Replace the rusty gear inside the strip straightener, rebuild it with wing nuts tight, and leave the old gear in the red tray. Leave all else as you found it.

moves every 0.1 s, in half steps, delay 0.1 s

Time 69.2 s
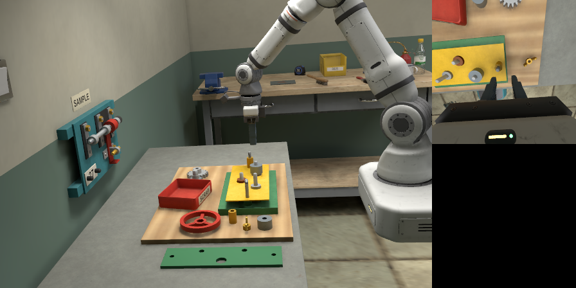C517 R522614616501600500510500600036e581496574

hold
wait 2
R486518489
R475540477
R478560480
R489566491
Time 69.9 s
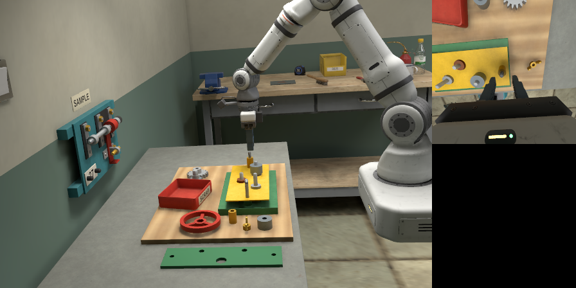C517 R519619613501600500509500600036e578498574

R498560499
R500546500
R501524498502500501500
hold
hold
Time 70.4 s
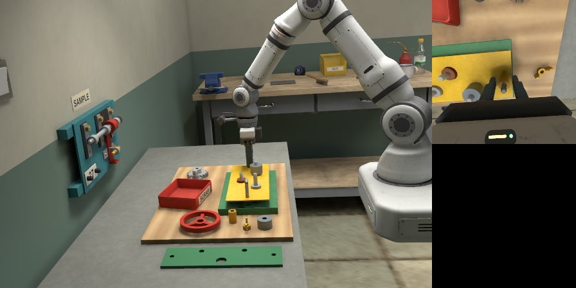C517 R518631613500600500510499600036e571503578

R500500500500500500464
hold
hold
hold
hold
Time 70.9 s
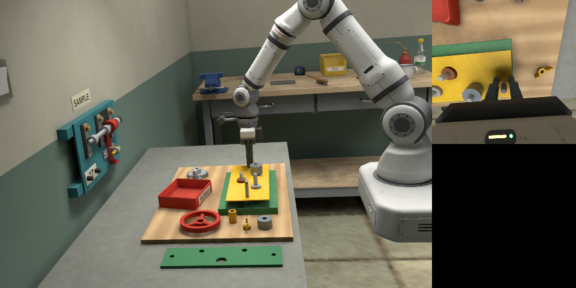C517 R519631613500600501510499600021e571503578

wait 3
R500478500
R500456500
R502442501
R502442501
R499442502
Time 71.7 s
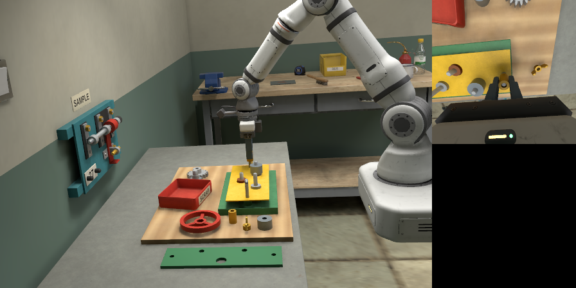C517 R519624613500600501510499600021e574500576

R502446501
R511458509
R522478520
R536518531
R544554537
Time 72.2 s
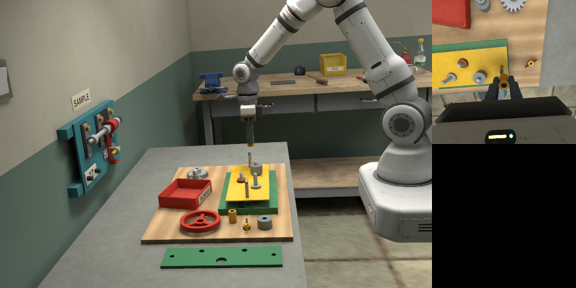C517 R521612615500600501510499600021e581496573

R548576543
R549582541
R546584536
R539580531
R524566521
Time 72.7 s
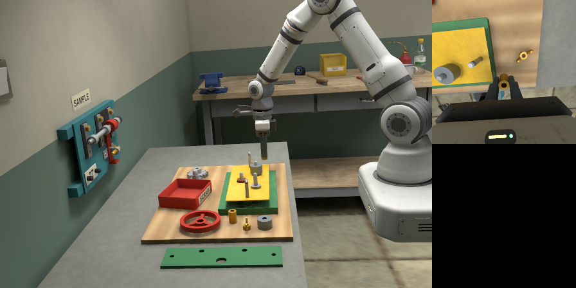C517 R533630625500600500510500600021e578501584

R513550510
R503530502
R500514500500500500515
hold
hold
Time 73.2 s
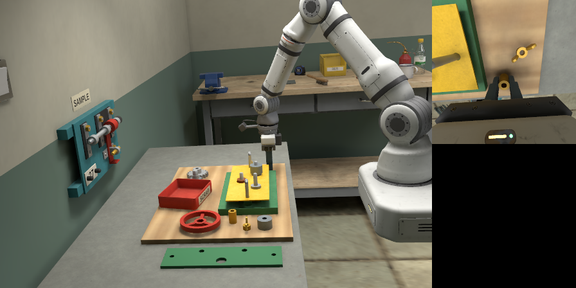C517 R536642628500600500510500600021e574507590

R500500500
hold
hold
hold
hold
R500472500
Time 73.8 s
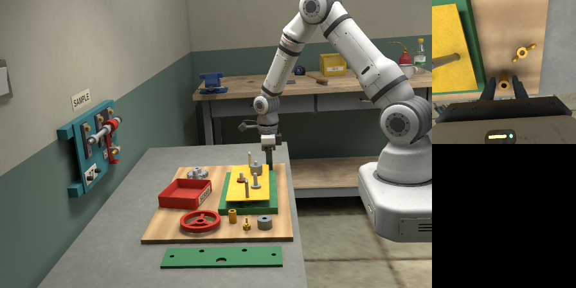C517 R536642628500600500510500600036e574507590

R500442500500500500518
R497422490
R492420478
R478434450
R468450421
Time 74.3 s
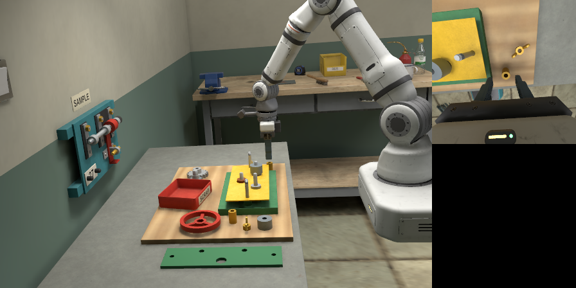C517 R535628626500600501510499600054e580500583

R462466403
R460474402
R460486405
R464500413
R476526440
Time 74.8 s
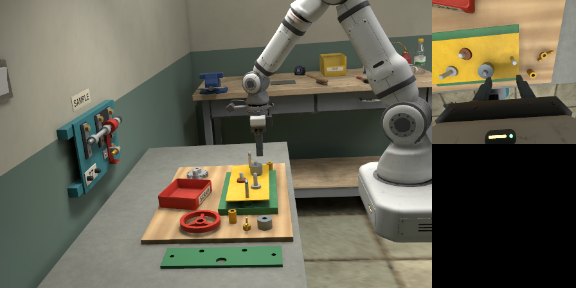C517 R526619603500600501510499600054e582494569

R488548470
R496554492
R498546499
R500526500
hold
